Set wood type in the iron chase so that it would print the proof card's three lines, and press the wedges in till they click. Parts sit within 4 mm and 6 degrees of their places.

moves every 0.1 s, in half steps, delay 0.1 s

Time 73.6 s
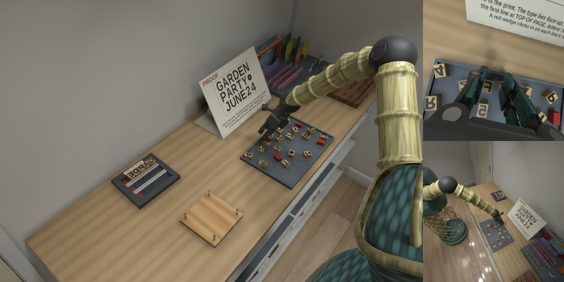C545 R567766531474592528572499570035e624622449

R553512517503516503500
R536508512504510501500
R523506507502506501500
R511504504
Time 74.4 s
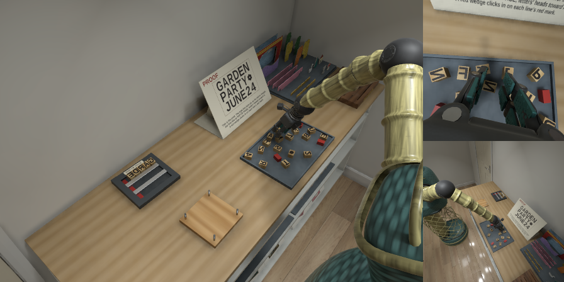C545 R581770536475591534581500559035e631625450

hold
hold
R496510499500498500500
R494520498
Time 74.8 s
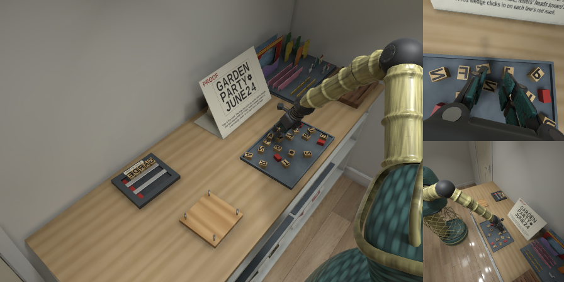C545 R581770536475591534581500559035e631625450

R496526499502498501500
R498522499
R501514498
R501506498500500500488
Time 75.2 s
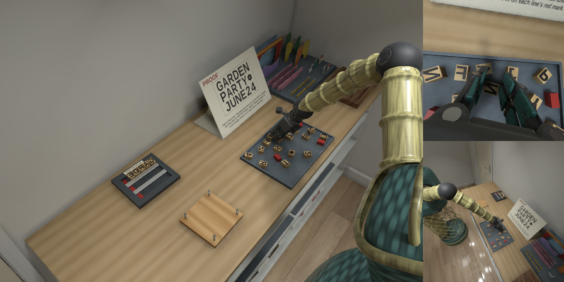C545 R580775536474591534580500560035e631628452

hold
hold
R500502500
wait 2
R498490499
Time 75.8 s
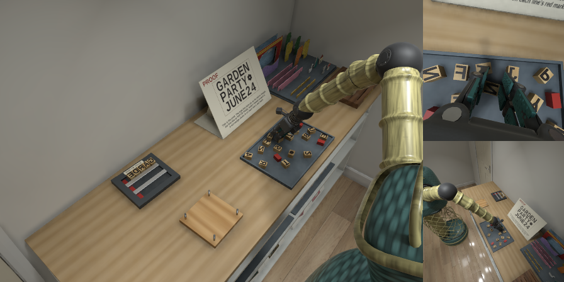C545 R580775536474591534580500560031e631629452

R498478499
R498460499
R495448496501498498500
R477450488499494497500
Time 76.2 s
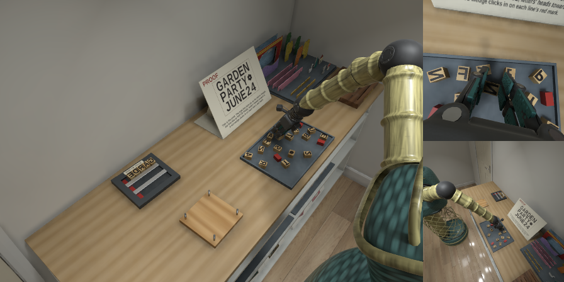C545 R580771536474590534580500560031e631626450

R453460483498488495500
R421478470497480492500
R393492461497472492500
R377498452497466492500
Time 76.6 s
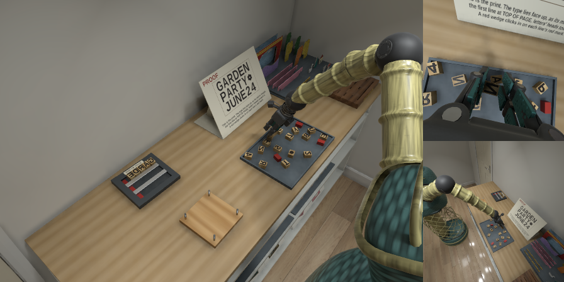C545 R571763532474592530574498567031e625620448

R369498449497464492500
R366498446497464492500e439510508
R366498446496462494500e444516510
R368498447495462496500e444520510
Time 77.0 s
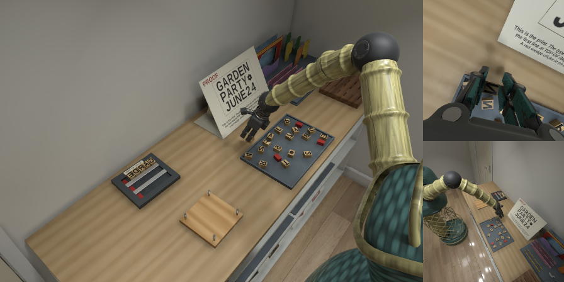C545 R539763521474594520551496586031e610620449

R368500447495462496500
R370500448494462498500
R370498448496462500500
R371498446496462500500
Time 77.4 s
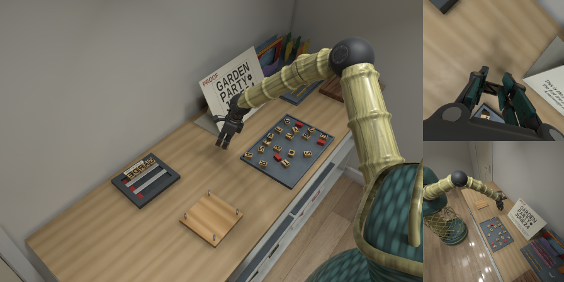C545 R511763510473596509524498597031e596625451

R371498446497462501500
R372498448497462501500
R372496448497464503500
R375498447496464505500
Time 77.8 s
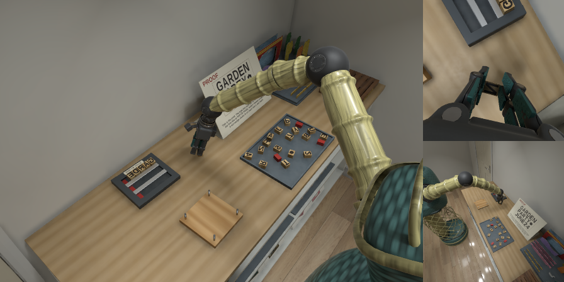C545 R486764500473596500499500600031e582633452

R375498447496462505500
R375498447497462507500
R376498450497464507500e432562496
R378498449497464507500e429568493
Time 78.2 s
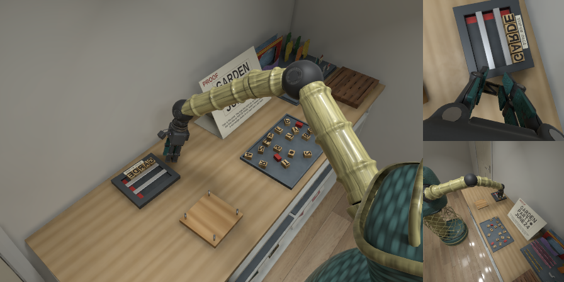C545 R455763487472595487467503594031e567644452

R380498449496464509500
R387502454496466509500
R394504457498470510500
R408508461498474510500
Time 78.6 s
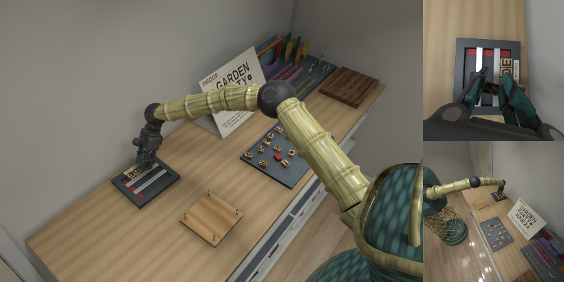C545 R429763476472593477443503582031e550659449

R421512466499478508500
R439516475499482508500
R452518481500486506500
R467516487499490504500
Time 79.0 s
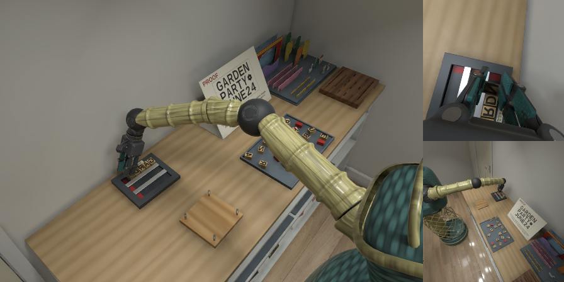C545 R413766470471591471430501572031e536671443

R478510489499494502500
R488506493501496503500
hold
R500500500
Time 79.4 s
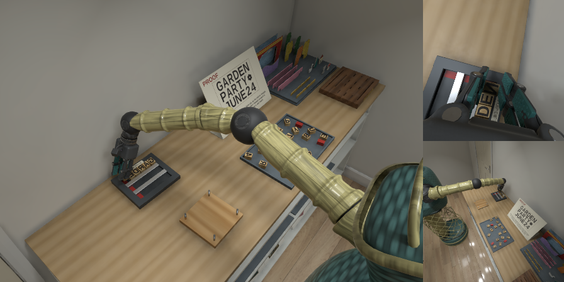C545 R409768468471591470427500568031e530677440

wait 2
R500502500
R503506499500498500500
R503516499
R502522501
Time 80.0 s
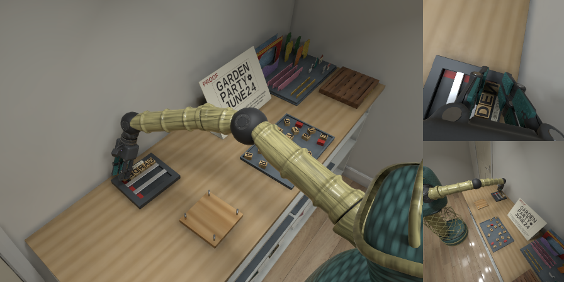C545 R409769468471591469427499568031e530678440

R500522500
R500518500
R501514498
R498516499500500500510
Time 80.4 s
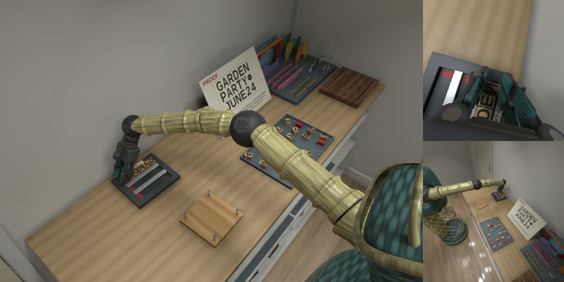C545 R409773468471591469427500568031e530680440

R498508499500500500507
R500500500
hold
hold
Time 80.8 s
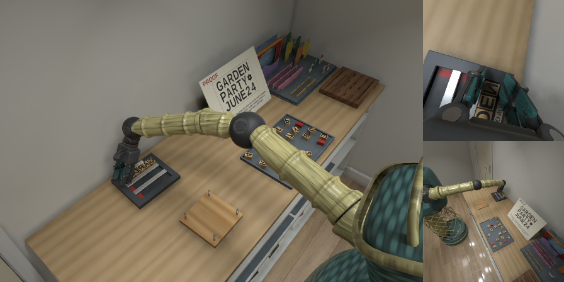C545 R409775468471591469427499568038e530682440

hold
hold
hold
R501490498
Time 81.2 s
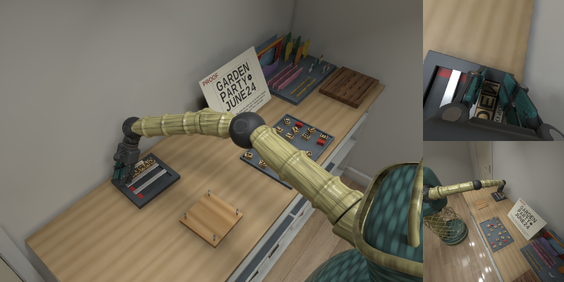C545 R409775468471591469427499568038e529682440

R500482500
R510470506499506497500
R525462512497514492500
R552460525493530484500
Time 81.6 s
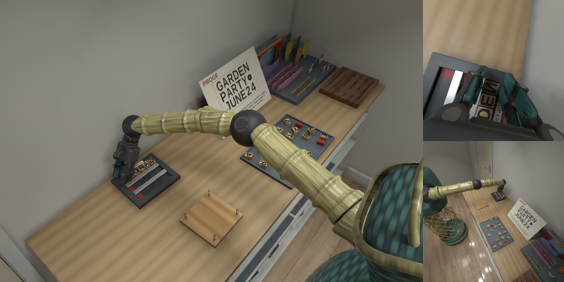C545 R409773468471591469427500568038e531679441

R578470536491546475500
R599484549490558470500e555440529
R611498556490564466500
R617504562490568466500
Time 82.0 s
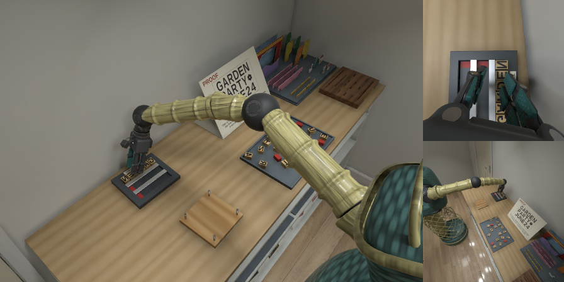C545 R425765476476593473454514588038e540666446

R619504563492568467500
R621504564496568466500
R625506565498570467500
R625506565498570467500
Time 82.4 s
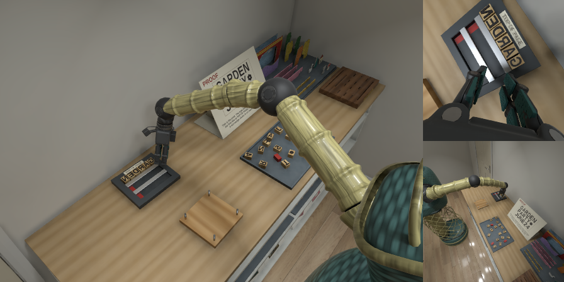C545 R451767490486596477508524597038e551655449

R626506568500570468500e533468505
R628504569504570469500e533470505
R630504568506572470500
R632500568508572471500
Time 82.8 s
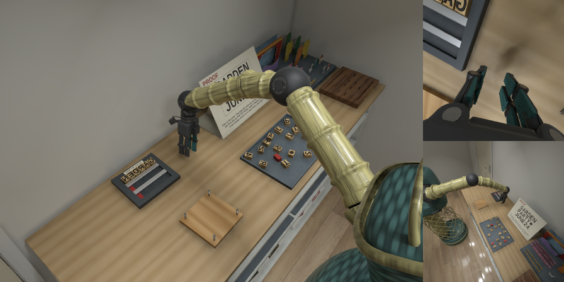C545 R475768502496598481555518582038e559647451

R632500568509572471500
R630500568510572474500
R633500567512572475500
R633498567515572474500
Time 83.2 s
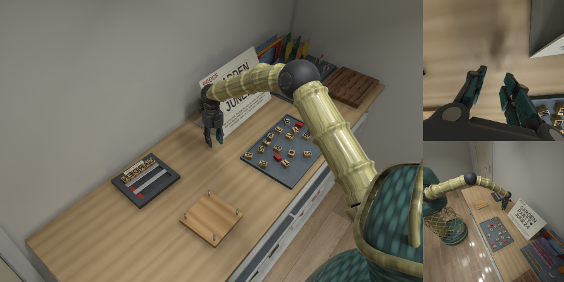C545 R504768517506599486591500541038e564642450

R631496566517570474500e506494500
R627494564521570476500e507498503
R630494563522570479500e502504505
R629494561523570479500e498510506
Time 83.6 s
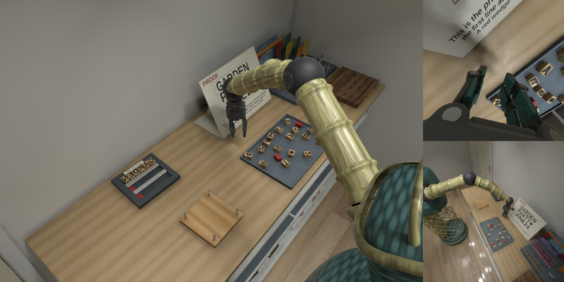C545 R536768533518598491596481481038e567640451

R626494562526570478500
R622494560527570481500
R617494558527568481500
R611494556528564483500
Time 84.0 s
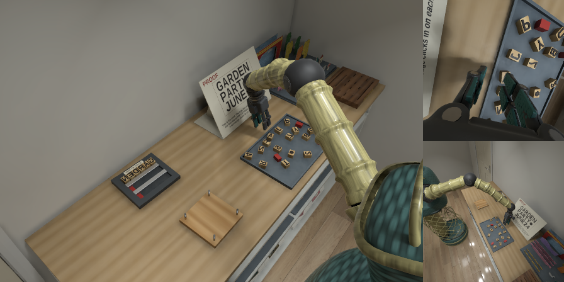C545 R560767545527596495574476437038e567643452

R599496553528558485500
R585500545527550487500
R573508538524544488500
R556510531521534491500
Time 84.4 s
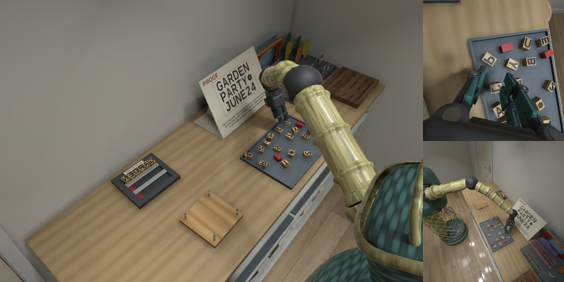C545 R586766557537593500531488406038e568650455

R544512524516526493500
R530508516510518496500
R520506510508512497500
R509502504505506498500
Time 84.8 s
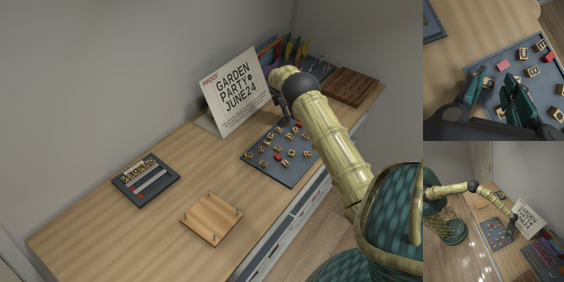C545 R596769563541591502509498400038e569658458

R504502500
hold
hold
hold
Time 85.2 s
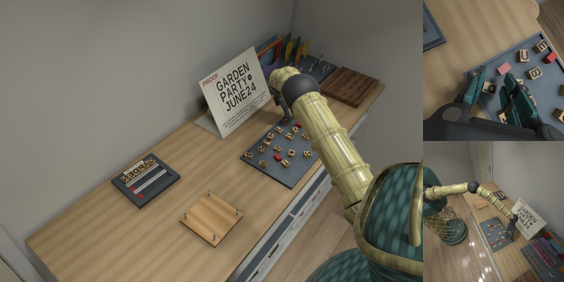C545 R598769564542591502506500400038e569659458

R496510499
R496522499501500498500
R498526499
R498522499
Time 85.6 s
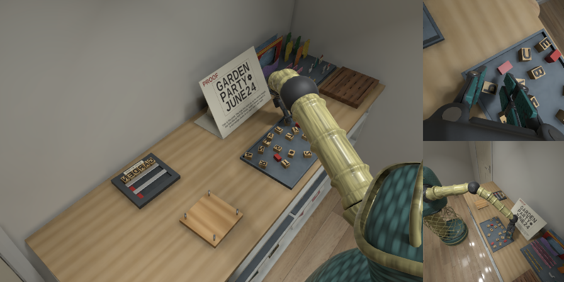C545 R597773564543590503506500400038e568661458

R501514498
R501504498502500501485
R498500499
hold
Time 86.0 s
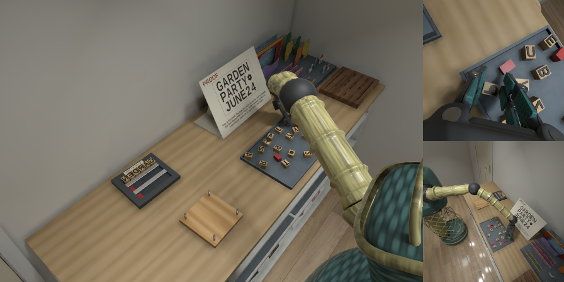C545 R597775564543590503506500400031e568663459

R499500497
hold
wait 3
R500490500
R500478500
